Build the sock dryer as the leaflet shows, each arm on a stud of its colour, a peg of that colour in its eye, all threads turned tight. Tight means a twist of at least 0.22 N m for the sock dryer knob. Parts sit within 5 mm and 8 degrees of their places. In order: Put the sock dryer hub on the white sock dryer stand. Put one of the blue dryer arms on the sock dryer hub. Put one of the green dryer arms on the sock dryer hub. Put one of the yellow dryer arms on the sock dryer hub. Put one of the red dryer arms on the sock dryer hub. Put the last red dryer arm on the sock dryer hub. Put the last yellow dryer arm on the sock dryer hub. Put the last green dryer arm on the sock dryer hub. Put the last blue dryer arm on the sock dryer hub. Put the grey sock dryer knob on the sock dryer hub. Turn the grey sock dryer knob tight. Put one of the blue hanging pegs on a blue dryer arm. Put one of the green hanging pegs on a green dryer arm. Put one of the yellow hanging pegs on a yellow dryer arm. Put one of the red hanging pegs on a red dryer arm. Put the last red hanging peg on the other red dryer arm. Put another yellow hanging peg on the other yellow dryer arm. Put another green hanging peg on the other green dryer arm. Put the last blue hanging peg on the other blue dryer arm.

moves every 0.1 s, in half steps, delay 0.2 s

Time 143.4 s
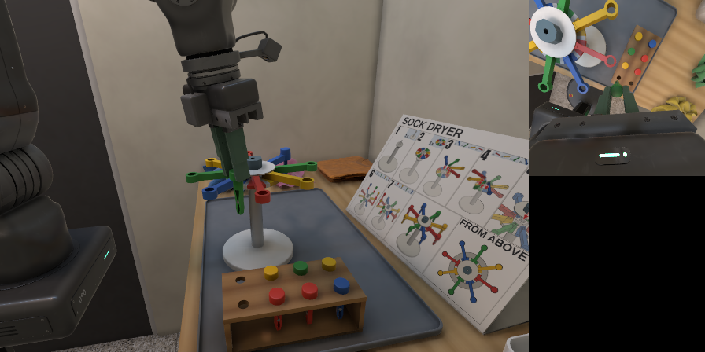C521 R490533348511599508563499422021e404435367

R578476604
R582496606
R579506606
R576510601
R564512585
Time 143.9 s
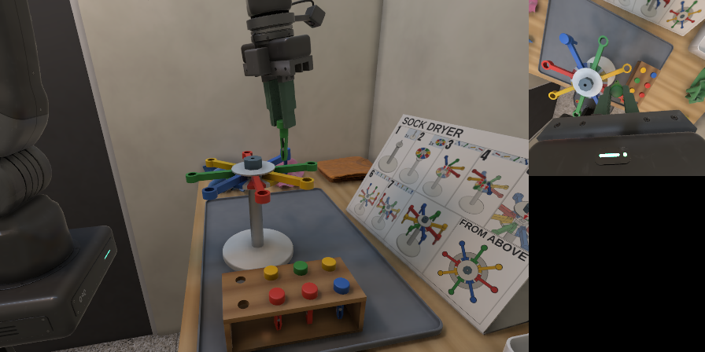C521 R510523374511599508563500422021e413437373

R548514564
R525520536
R509524516
R501516502
hold
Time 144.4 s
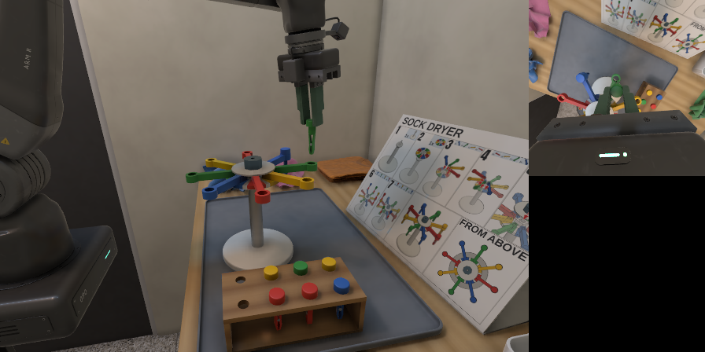C521 R523528391511599508563500422021e427443381

hold
R497498500
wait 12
R497510502
R495522504
R495532504
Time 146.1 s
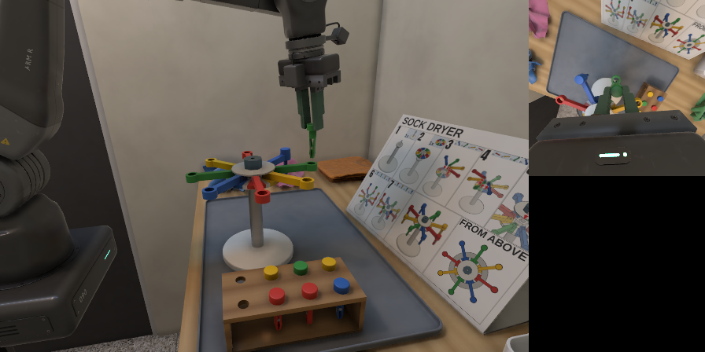C521 R523529391511599509563500422021e428444381

R497538502
R497544500
R499546498
R497540500
R497530500
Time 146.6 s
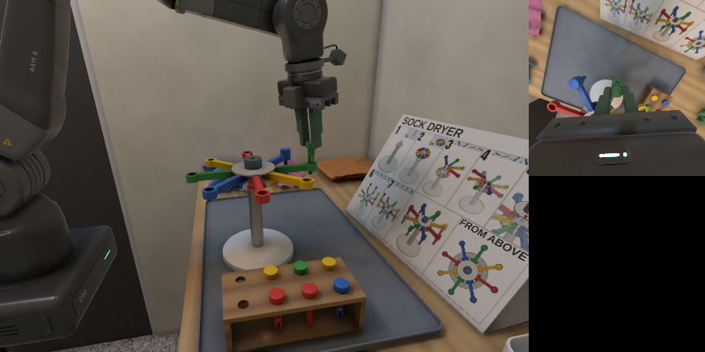C521 R523540392511599509563500422021e430445382

R497524500
R497524500
hold
hold
R497500500
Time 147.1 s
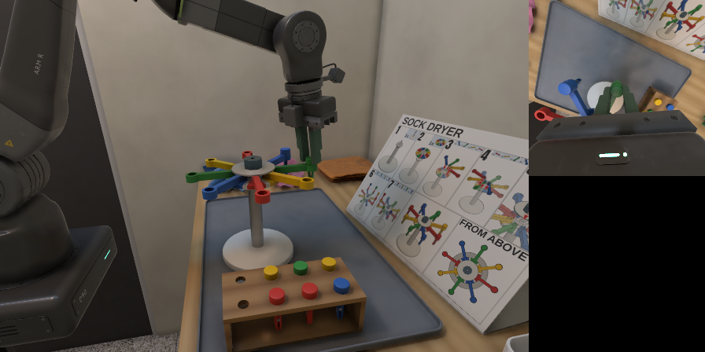C521 R523547392511599509563500422021e433447383

R498498501500498500500
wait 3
R497498500502500499517
hold
R497498500500500500500
hold
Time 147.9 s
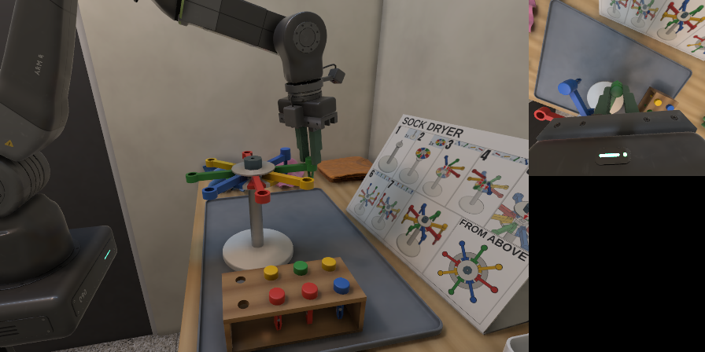C521 R523547392511599509564500423021e433447383

hold
hold
R499492498
R499480498
R498468494500496500500
R498458484497490500500
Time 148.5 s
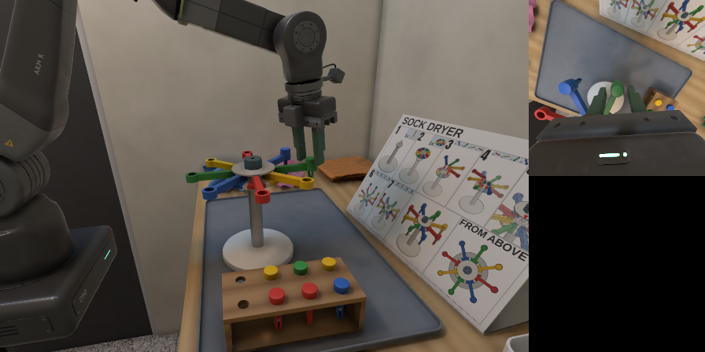C521 R523546392511599509564500423038e433447382

R498464464496476501500
R500482440493458500500
R504498412490440503500
R504504389488424504500
R503516380488416504500
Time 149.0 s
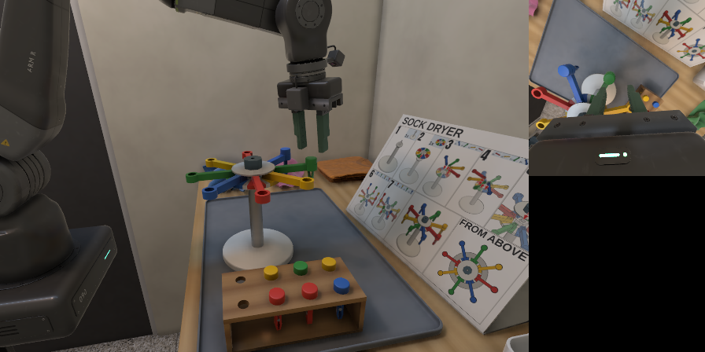C521 R523539385509599508577498436038e431445379

R501538384488418504500
R501566404489430506500
R503592430494448505500
R502604459497468502500
R500600483497486500500
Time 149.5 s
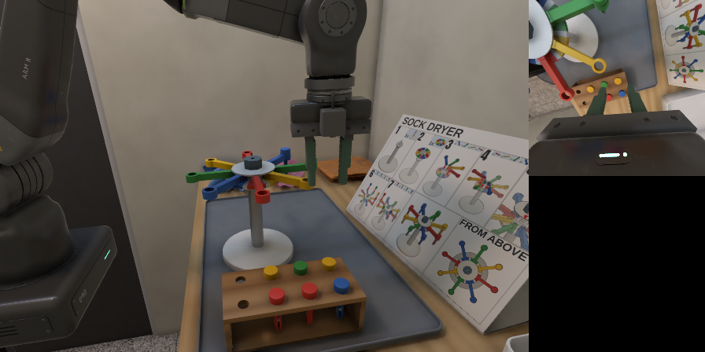C521 R524547356501600502600499501038e440450370

R498578497
R496550501
R498526501
hold
R498500501
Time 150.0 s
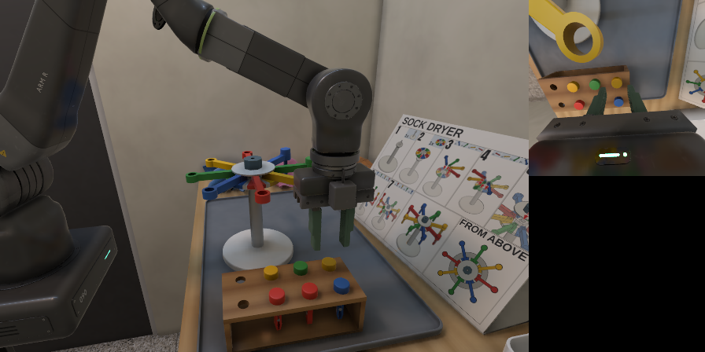C521 R525570350500600500599500516038e451458368

hold
hold
R497506500
R497516500
R498526501
R500532500
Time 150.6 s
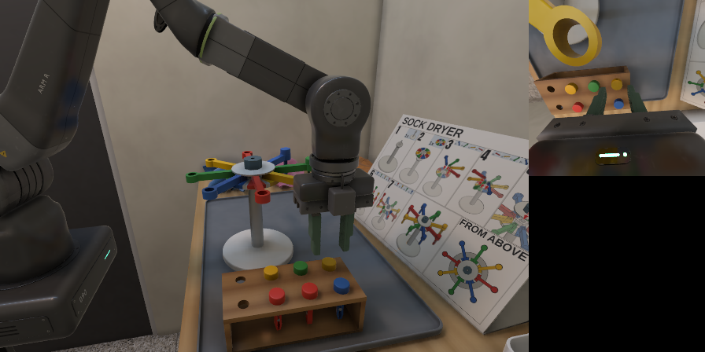C521 R525572350500600500599500515038e451459368

R500528500
R497518500
R497508500
hold
hold
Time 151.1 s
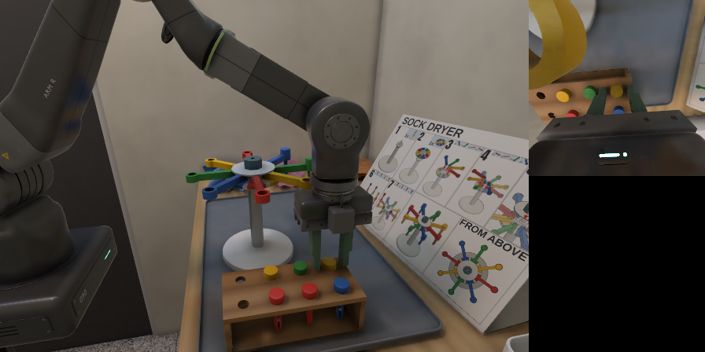C521 R525579350500600500599500515038e455462368

R498498501500500500462
hold
hold
hold
hold
hold
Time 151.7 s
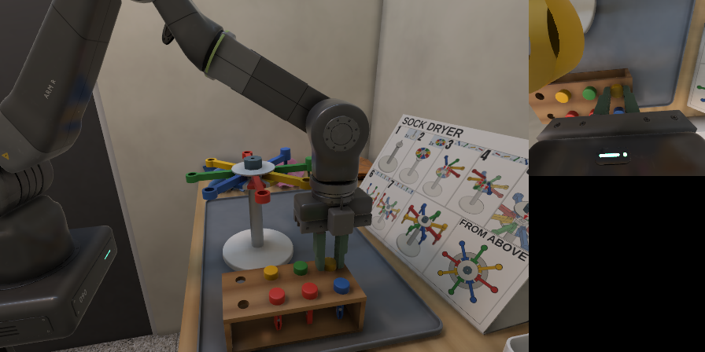C521 R525580350500600500599500515022e455462368

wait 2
R498486501
R498470501
R497446500
R496426501
R497410502
R495402506
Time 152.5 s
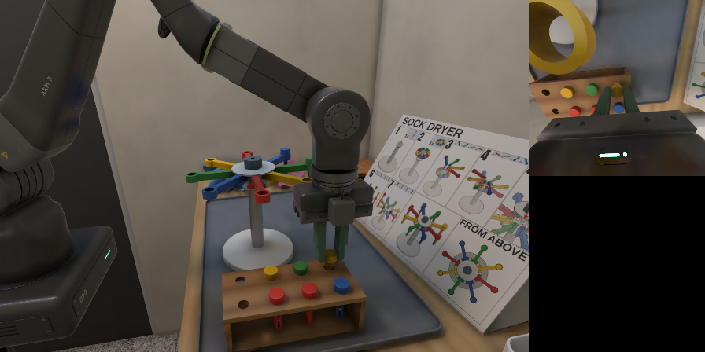C521 R525574350500600500599500515022e452459368

R486392515
R480382523
R475378534
R477384542
R478408551
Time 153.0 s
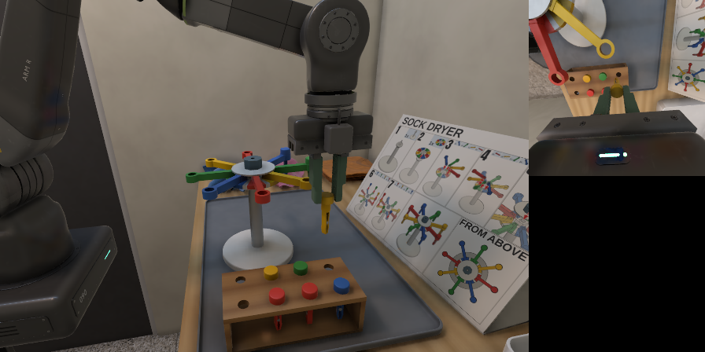C521 R522546353501600500599499515022e439449369

R482436556
R487472550
R492500539
R495520524
R496524508
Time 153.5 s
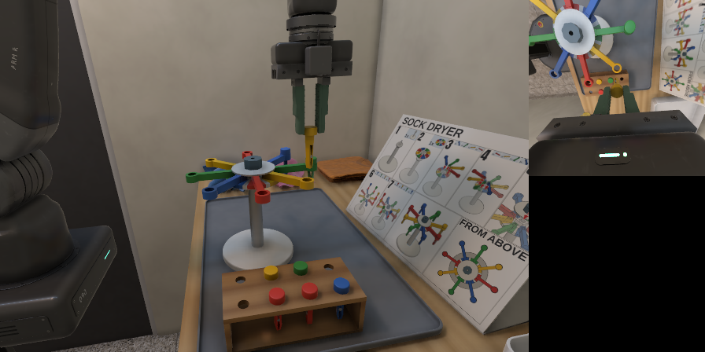C521 R518525366500600500599500515022e428443374

R497516500
hold
hold
hold
hold
hold
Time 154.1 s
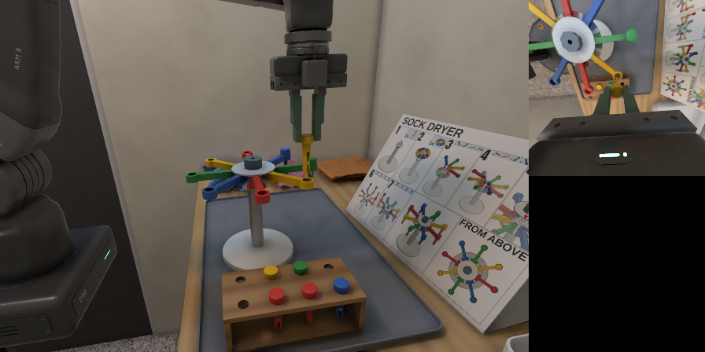C521 R517529369500600500599500515022e429444375

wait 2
R500510503
R501522504
R501532504
R498538501
R497544500
R497546500
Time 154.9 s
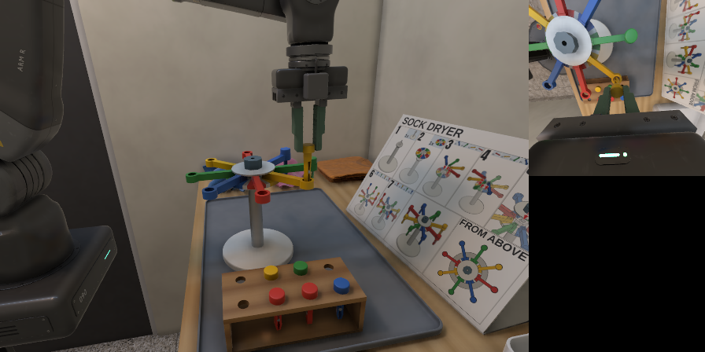C521 R518535369500600500599500515022e430445375

R497540500
R498530501
R497524500
R497522500
R497514500
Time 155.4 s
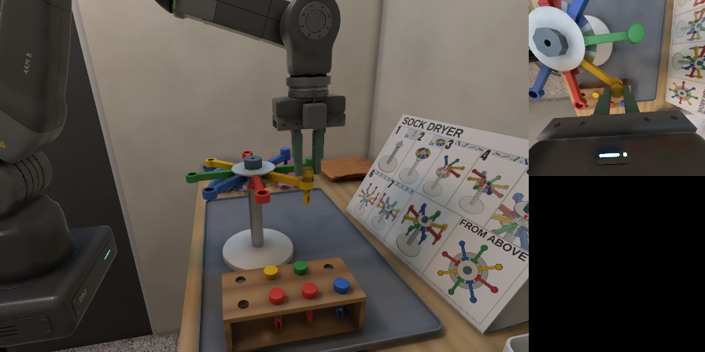C521 R518545369500600500599500515022e434447376

hold
R498502501500498500500
R500498503
R500498503500498500500
hold
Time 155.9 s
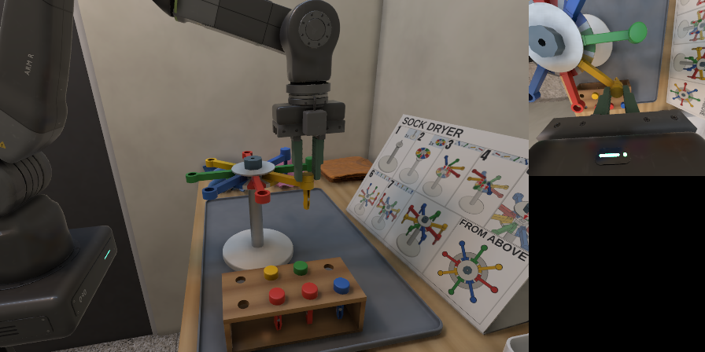C521 R518547369500600500599500516022e435447376

hold
R497498500500500500516
hold
hold
hold
R498496501
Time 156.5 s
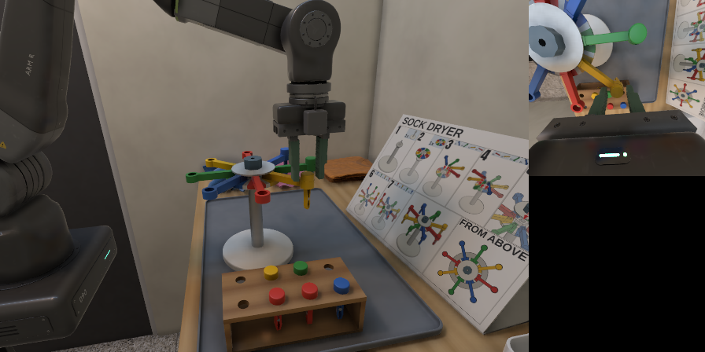C521 R518547370500600500599500517038e435447376

R498486501
R496472498
R490462487
R481460472
R464478445
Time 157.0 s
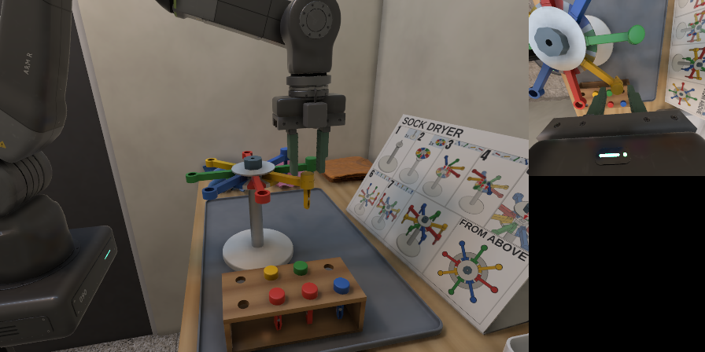C521 R518543369500600500599500517038e434447376

R450502420
R445528404
R448550397500502500500
R458576404
R473594418
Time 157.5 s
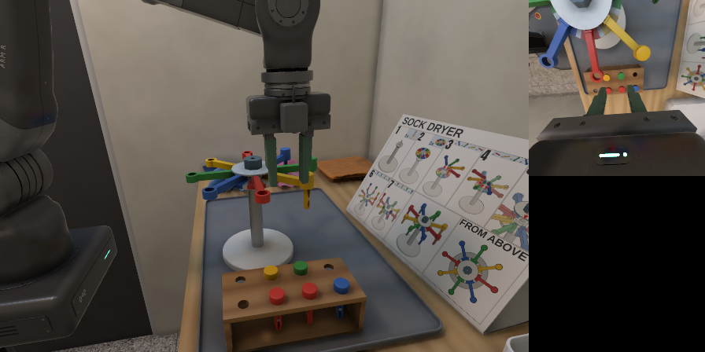C521 R507544350500600500599500517038e427443369

R487600440
R496592461
R498566481
R499540496
R497518502
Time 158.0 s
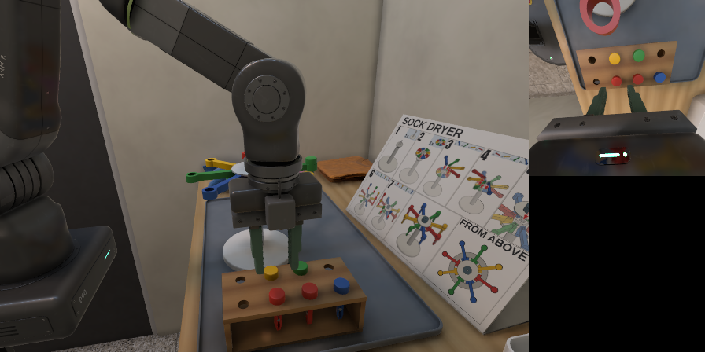C521 R502568333500600501599500516038e436448360

hold
hold
hold
R498506501
R497514502
R497524502
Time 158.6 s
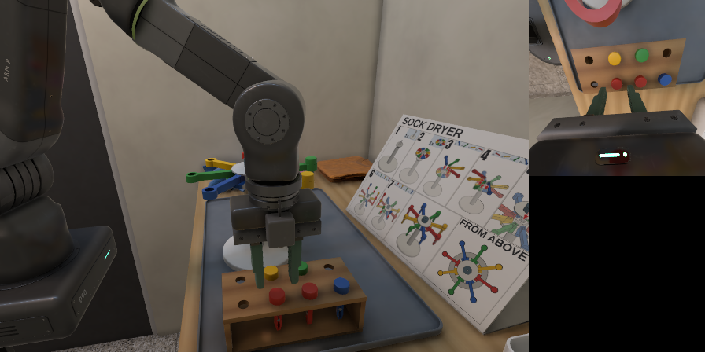C521 R502572333500600500599500516038e439450360

R497532502
R498528501
R497518502
R496508501
R497502500
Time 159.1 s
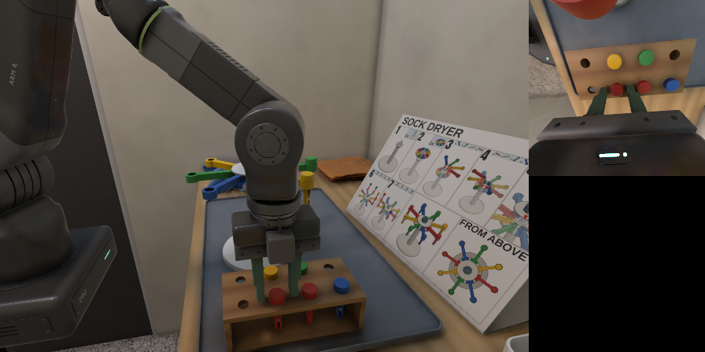C521 R502578333500600500599500516038e443453359

hold
R498498501500500500462
hold
hold
hold
hold
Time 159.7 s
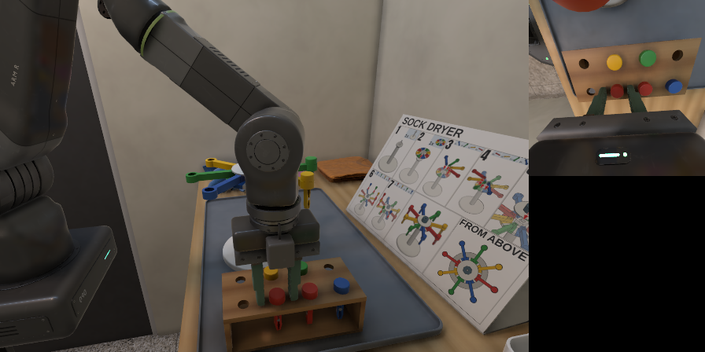C521 R502579333500600500599500516038e444453359

hold
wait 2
R498486501
R498470501
R498448501
R498428501
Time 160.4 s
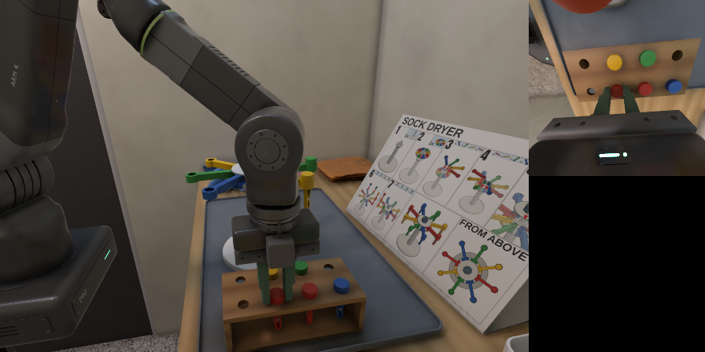C521 R502579333500600500599500516022e443453359

R498410504
R496400508
R494390522
R492382536
R489382548
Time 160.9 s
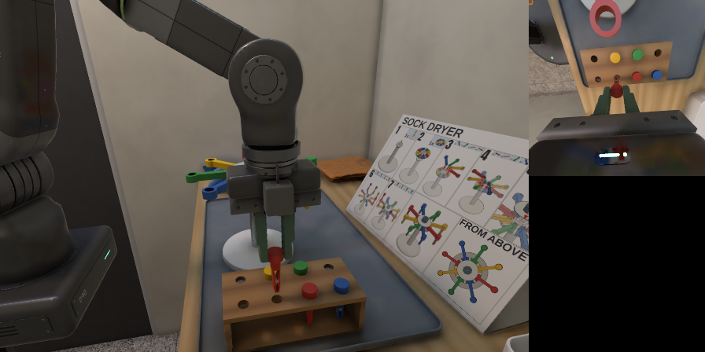C521 R502559334500600500599500516022e432445361

R486390558
R485412566
R484438569
R487470560
R490496543
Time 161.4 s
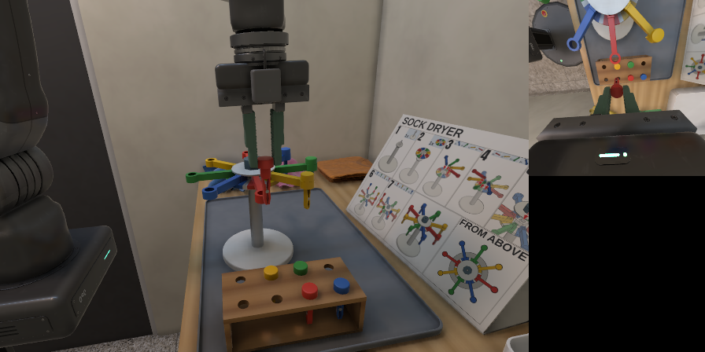C521 R499530347500600500599500516022e415438368

R492514523
R496520508
R498516501
hold
hold
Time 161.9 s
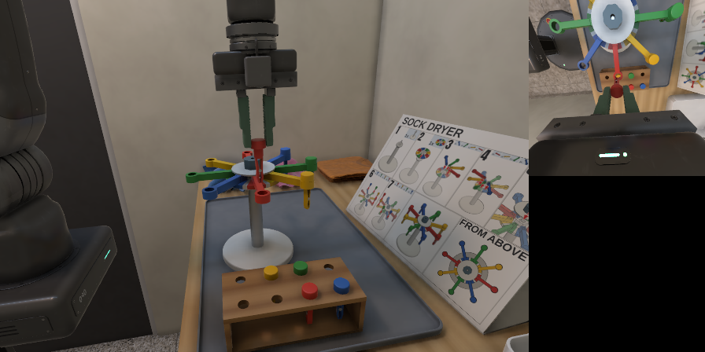C521 R497528357500600500599500516022e412437370

hold
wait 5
R501510502
R503522500
R501532502
R498540501
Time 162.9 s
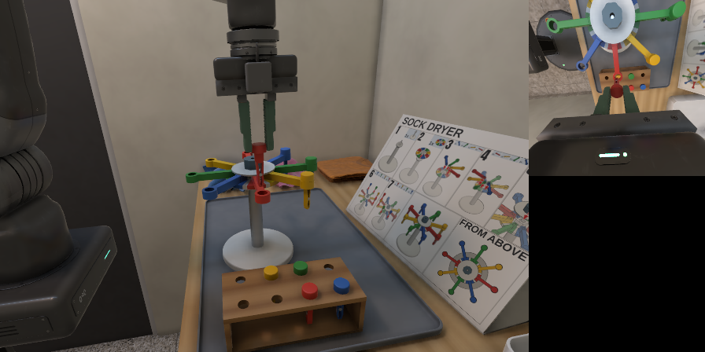C521 R497530357500600500599500516022e412437370

R498546501
R500546500
R497540500
R497530500
R497524500
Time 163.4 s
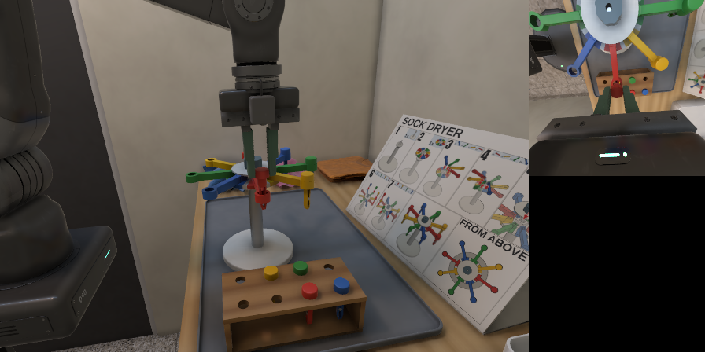C521 R498541357500600500599500516022e417439370

R498522501
R498516501
hold
R500500500
R500498500500498500500
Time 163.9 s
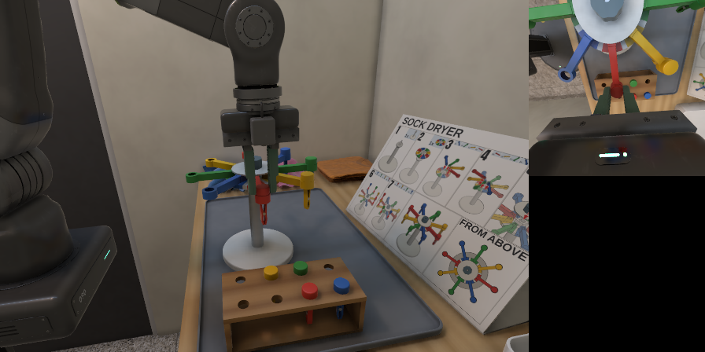C521 R498547357500600500599500516022e420440371

hold
hold
R500498500500500500516
hold
hold
hold
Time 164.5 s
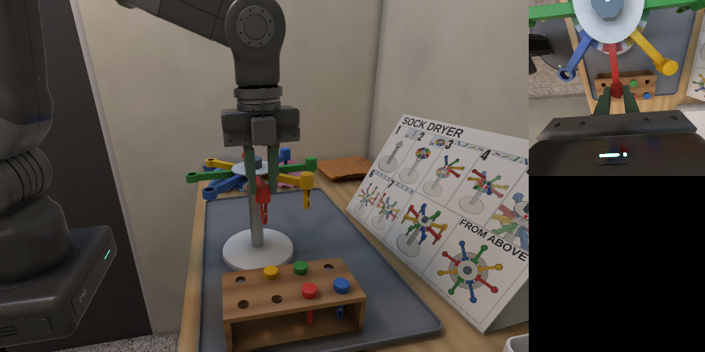C521 R498547357500600500599500517022e420440371

hold
R498488501
R497474500
R502462496
R509460488
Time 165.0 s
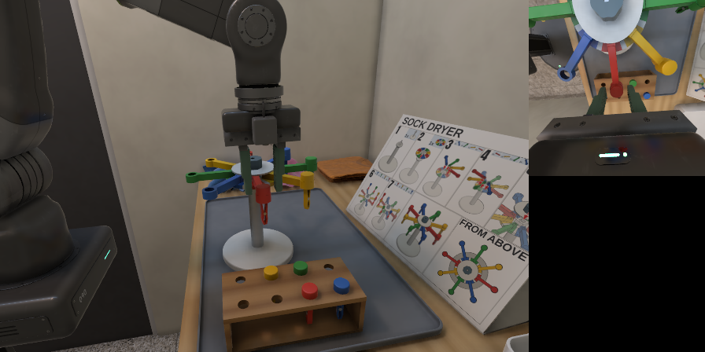C521 R499546357500600500599500517038e420440370

R524476475
R534500459
R547534442
R551562434
R545586436499502498500
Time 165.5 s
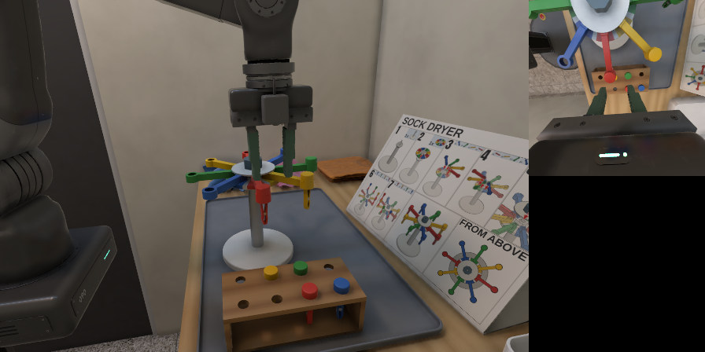C521 R503540352500600500599500517038e422440369

R532598446
R518596461
R509584476
R503558488
R500536497
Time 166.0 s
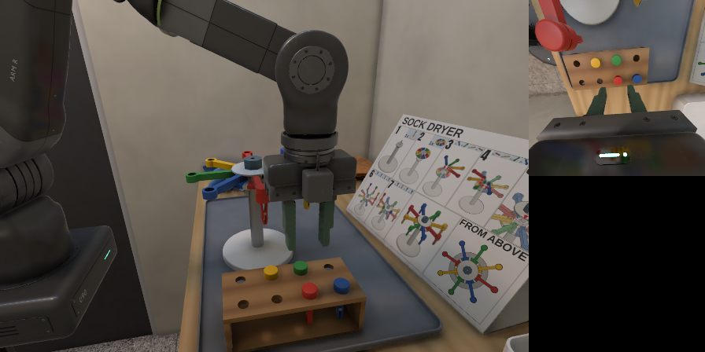C521 R514562337500600500599500516038e441451362

R498514501
hold
R498498501
hold
R498500501
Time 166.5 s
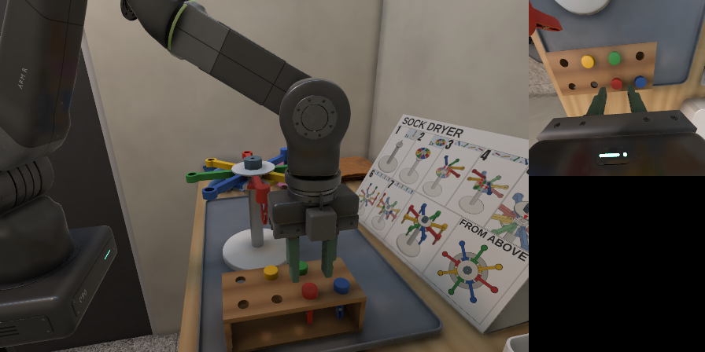C521 R515571335500600500599500516038e446455360

R498506501
R497514502
R497524502
R498530501
R498528501
R497520500
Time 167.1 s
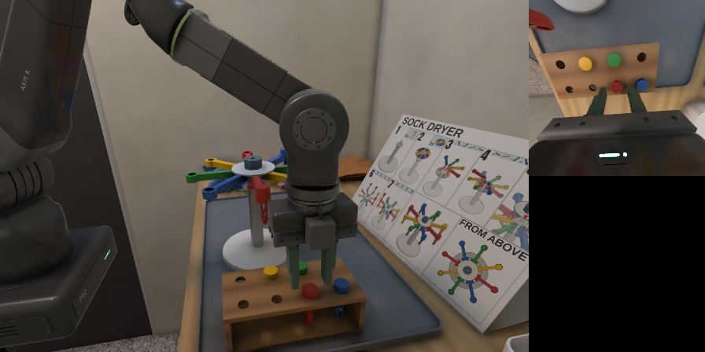C521 R515576335500600500599500516038e448456360

R496508501
hold
R498498501
R498498501500500500462
hold
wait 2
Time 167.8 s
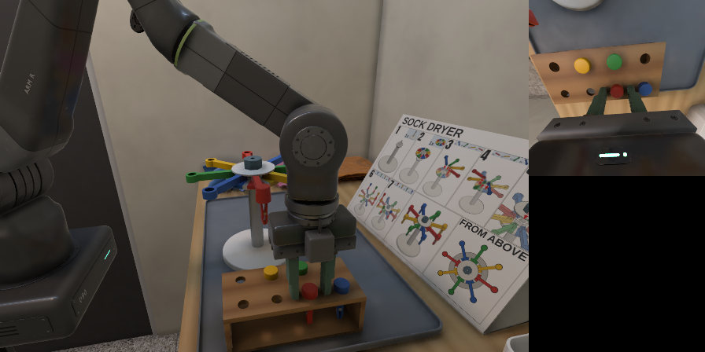C521 R514579335500600500599500516038e450458360

hold
hold
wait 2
R498486501
R498470501
R498446501
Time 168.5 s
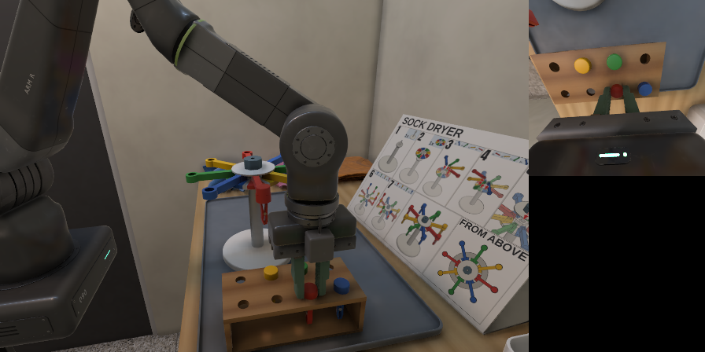C521 R514579335500600500599500516022e450458360

R498426501
R496410505
R493402510
R486394528
R481386544
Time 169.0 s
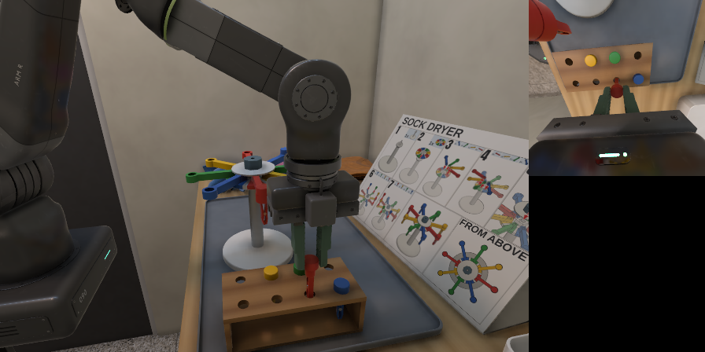C521 R515564336500600500599500516022e442452361

R476384555
R474388562
R472400573
R468416587
R464438602
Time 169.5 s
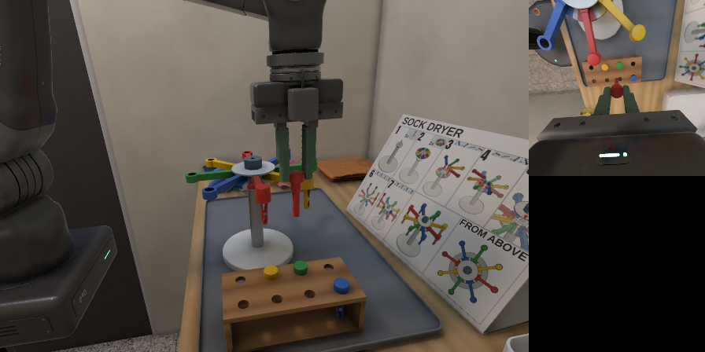C521 R510534347501600500599499516022e425442367

R462458613
R463482620
R464498622
R465512624
R464518622
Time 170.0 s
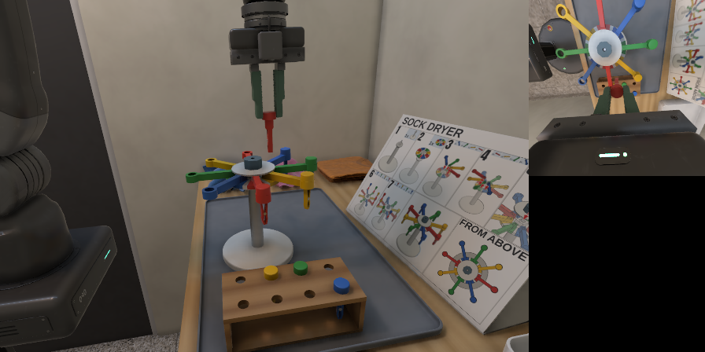C521 R501519375500600499599500516022e411437375

R464520619
R467518612
R474518595
R480520570
R489524538
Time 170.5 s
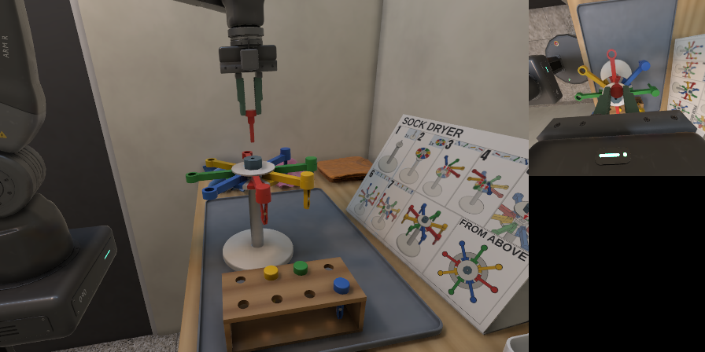C521 R492524407500600499599500516022e407436383

R495524514
R498516501
hold
hold
hold
